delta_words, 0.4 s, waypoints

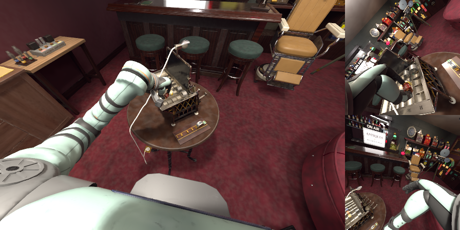R 207 -78 201, -34 87 34, 71 0 70, 81, tips 13 -10 103, 18 89 104, 3 90 105. L -28 350 377, 3 98 22, -59 19 -79, 9, tips 13 -24 104, 13 -53 105, 5 -38 53. Base. Head 11 52. Camera 588, 0 79 61, 100 0 0

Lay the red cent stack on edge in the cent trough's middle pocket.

R left 1 tipaway 0 L left 79 up 17 away 113 tipaway 4 cw 19 tipleft 14 close 9t501489497i502510497m500500501 B500500500
